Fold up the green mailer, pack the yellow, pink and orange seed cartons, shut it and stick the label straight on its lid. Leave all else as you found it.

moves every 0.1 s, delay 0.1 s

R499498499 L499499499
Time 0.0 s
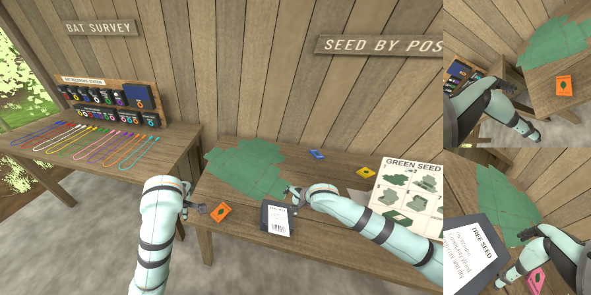C538 R573644335500600500495500600081t513490603i518589604m503590605e621594255 L472612315500600500505500400081t513510603i518411604m503411605e454627252 E497534

R499488499
R499473499
R494464502499498499500
R486464506498494498500
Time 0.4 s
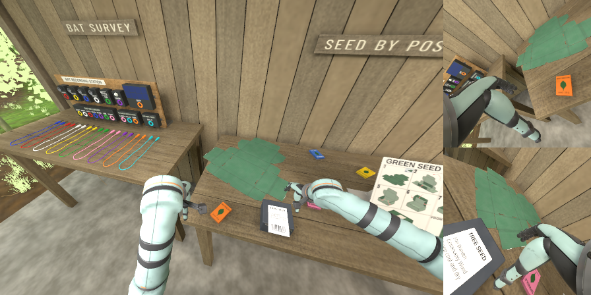C538 R573637336500600500494500600081t513490603i518589604m503590605e623591255 L472612315500600500505500400081t513510603i518411604m503411605e453627252 E497534

R476470512496489496500
R467476517495484495500
R462479519494482494500
R462480519494482494500
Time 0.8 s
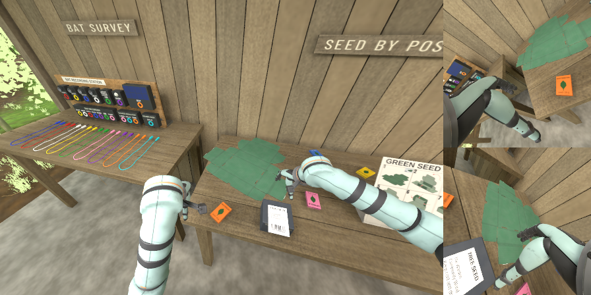C538 R562625342507600494476508597081t513490603i518589604m503590605e619586268 L472612315500600500505500400081t513510603i518411604m503411605e453627253 E497534

R472485513496487496500
R487493504
hold
R501498498
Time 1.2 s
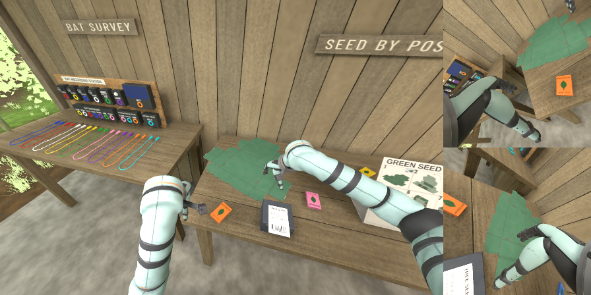C538 R553621346514599490462514591081t513490603i518589604m503590605e611584280 L473612315500600500505500400081t513510603i518411604m503411605e454627252 E497534

hold
hold
hold
R498498499
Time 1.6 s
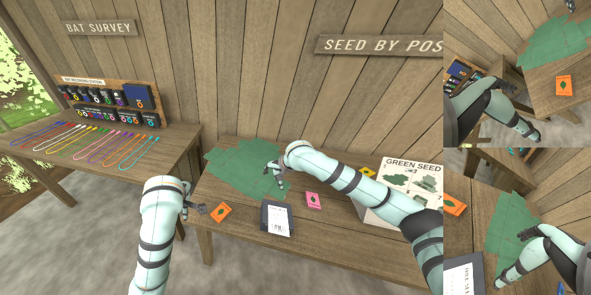C538 R553621346513599491462514591081t513490603i518589604m503590605e611584280 L472612315500600500505500400081t513510603i518411604m503411605e454627252 E497534

R498497499
hold
hold
hold
L500499500500502500500
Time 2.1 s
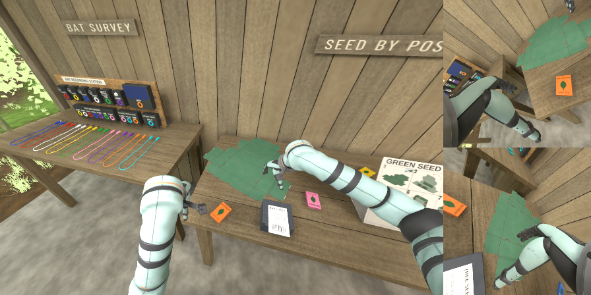C538 R552620346513599491462514591081t513490603i518589604m503590605e611584280 L472612315500600500505500400081t513510603i518411604m503411605e454627252 E497534

L506503503499508502500
L515509509497518504500
L522517514495529506500e480494519
L524524518493538507500
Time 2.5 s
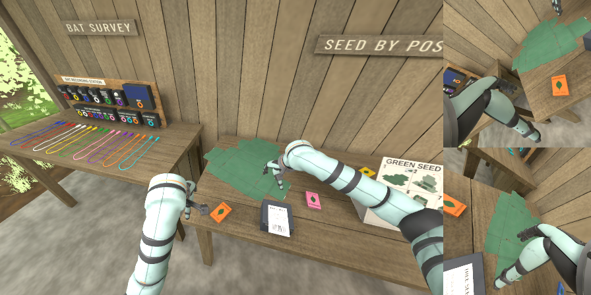C538 R552620346513599491462514591081t513490603i518589604m503590605e611584281 L477616318494600497485496401081t513510603i518411604m503411605e448625257 E497534

L521529521490543506500
L512532523489544504500e460478535
L498529527490541499500e453471537
L483520534491535493500e454464535
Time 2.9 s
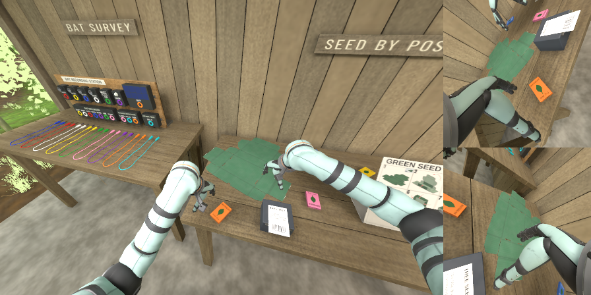C538 R552620346513599491462514591081t513490603i518589604m503590605e610584280 L484628326481598490436480426081t513510603i518411604m503410605e437620268 E497534

L470508543495526488500e457459532
L459495550501516484500e460457526
L450484554506507483500e464459519
L445477553510500484500e469462513
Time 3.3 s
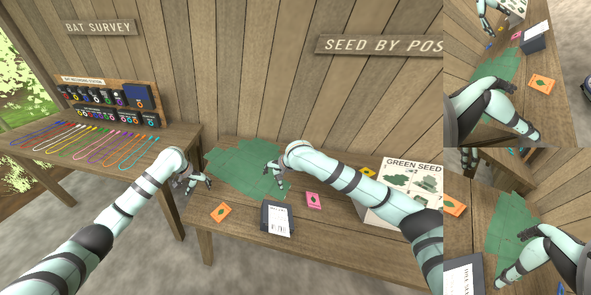C538 R553621346513599491462514591081t513490603i518589604m503590605e611584280 L471632348494599490409491460081t513510603i518411604m503410605e414598284 E497534

L446474546512495485500e475469508
L453476535511494489500e482477504
L465482523508495493500e489484502
L482490511505496496500e495492501
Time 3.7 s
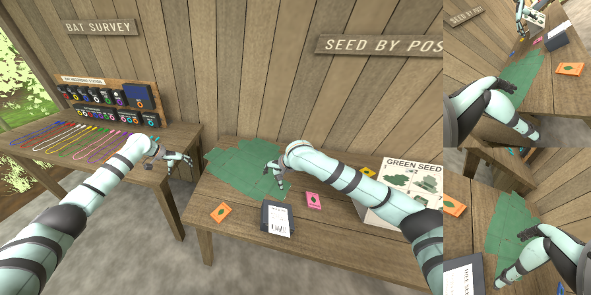C538 R553620346513599491462514591081t513490603i518589604m503590605e611583280 L450622367514599505412514456081t513510603i518411604m503410605e406587286 E497534

Le499498500
hold
hold
L500498499
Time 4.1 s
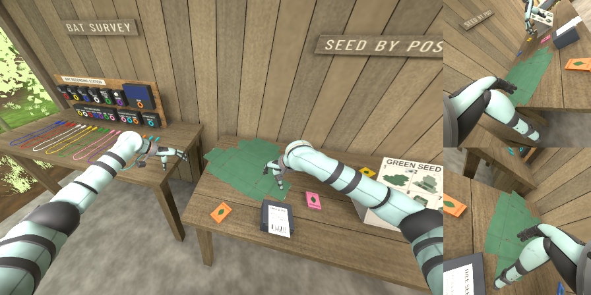C538 R553621346513599491462514591081t513490603i518589604m503590605e611584280 L447621369516598508413518454081t513510603i518411604m503410605e405587286 E497534

R500501499 L500501499
R500508499e502502504 L500508498e503513502
R500517499e505505506 L500517498e503525503
R500522499499500500500e504511507 L500523500e502529503
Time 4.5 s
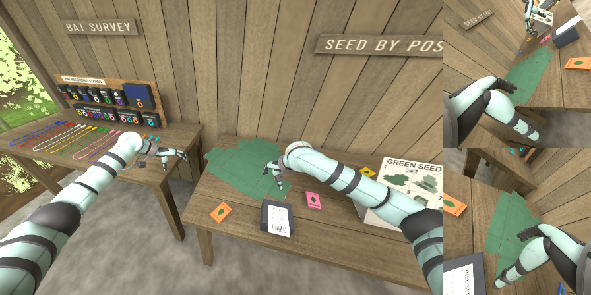C539 R553622345514599491462514591081t513490603i518589604m503590605e612582280 L448622368516598508413518454081t513510603i518411604m503410605e406590285 E497534

R500523500e504512506 L500522501500500500500e501527503
R500519499e504512506 L500519499e498525503
R500513498e505511506 L500514498e496523503
R500506498501500500500e504506506 L499506497e494519503
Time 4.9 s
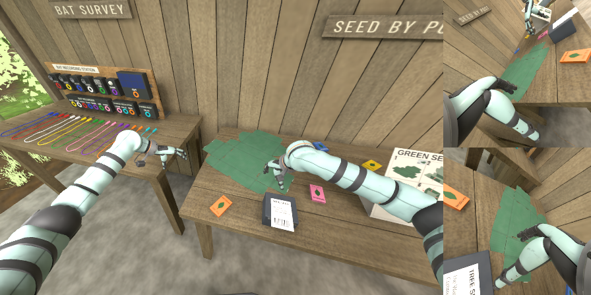C541 R553621340514599490462515591081t513490603i518589604m503590605e615577277 L448622363516598507413517454081t513510603i518411604m503410605e404591280 E497534

R500500498e503500504 L499499498
Re500498502 L500496499
hold
hold
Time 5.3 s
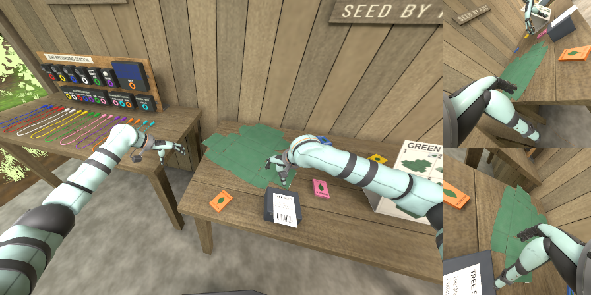C542 R553618338514599491462514592081t513490603i518589604m503590605e616572276 L448618361516598508413517454081t513510603i518411604m503410605e403589279 E497534

hold
E501504
L500499499 E506520
E511537
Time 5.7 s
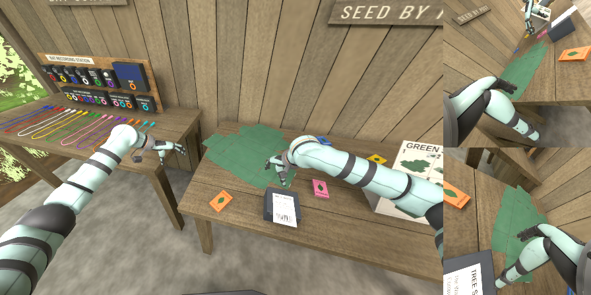C542 R553618338514599490462514592081t513490603i518589604m503590605e616572276 L448619361516598508413517454081t513510603i518411604m503410605e403589279 E497534

E512542
E509530
hold
hold
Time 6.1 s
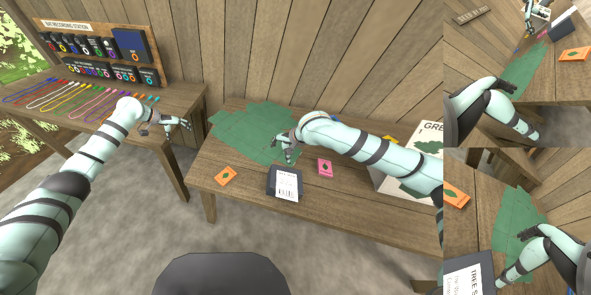C550 R558614337513599490466514593081t513490603i518589604m503590605e618569272 L454615365516598507411517458081t513510603i518411604m503410605e406585285 E500543

hold
hold
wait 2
B501500499
B508498496
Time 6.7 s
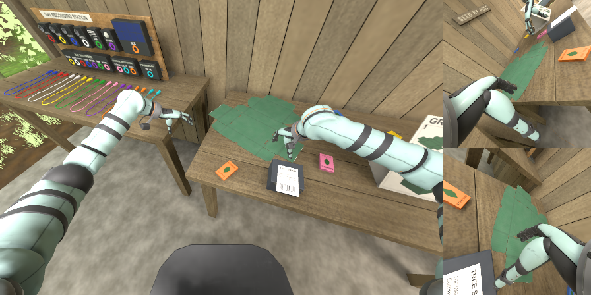C552 R559614337513599490467514593081t513490603i518589604m503590605e618568272 L455614365516598507411517459081t513510603i518411604m503410605e406585286 E500544

B519494489
B531490482
B542487476
B549485472
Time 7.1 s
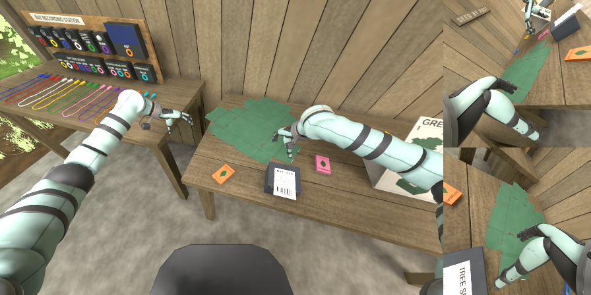C551 R559614338513599490467514593081t513490603i518589604m503590605e619569275 L456614367516598507411518459081t513510603i518411604m503410605e408585289 E500544

R501500502 B553484470
B553484470
B550485471
B543486474
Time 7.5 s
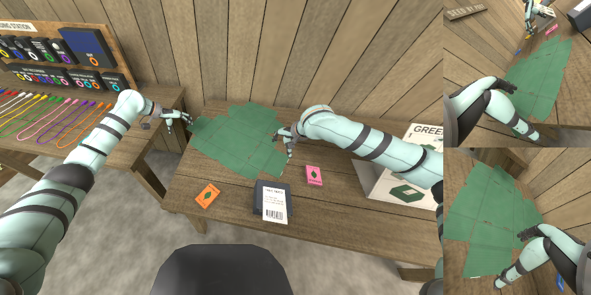C552 R559614337513599489467514593081t513490603i518589604m503590605e618568271 L455615365516598506411517459081t513510603i518411604m503410605e406585285 E500544

B534489480
L499497496501500500500 B523493487
B511497494
hold
